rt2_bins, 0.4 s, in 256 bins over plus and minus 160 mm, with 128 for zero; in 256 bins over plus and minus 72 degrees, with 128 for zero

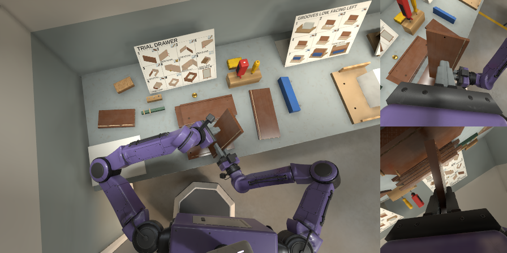R 445 -8 960, 84 51 -20, -41 83 38, 17. L 473 27 1163, 35 -58 -74, -82 -57 6, 0. Base. Camera 274 109 2008, 24 3 -97, 7 -100 -1

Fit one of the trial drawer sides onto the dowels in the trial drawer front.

0 149 87 126 107 108 119 254 137 109 143 119 117 120 255 128 128 128
